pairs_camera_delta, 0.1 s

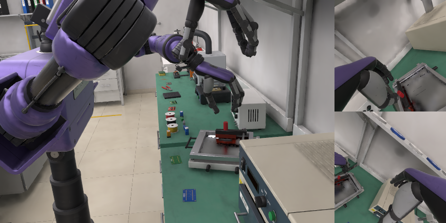R 152 -191 953, 7 94 33, 100 -8 2, 168, tips 26 -19 216, 37 182 218, 7 183 219, -22 184 213, -49 181 180. L 275 -17 1443, 22 93 29, -94 12 32, 56, tips 26 -41 217, 37 -123 219, 7 -123 220, -22 -124 213, -48 -127 191. Camera 1538, -7 -94 -33

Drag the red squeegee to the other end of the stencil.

R: position x=-1 y=+0 z=+0 | L: position x=+2 y=+16 z=+4 rotation rx=-0.5 ry=+0.7 rz=-0.5 grip=+1 thumb thumb_x=+0 thumb_y=+0 thumb_z=+0 index index_x=+0 index_y=+0 index_z=+0 middle middle_x=+0 middle_y=+0 middle_z=+0 little little_x=+0 little_y=-1 little_z=+0
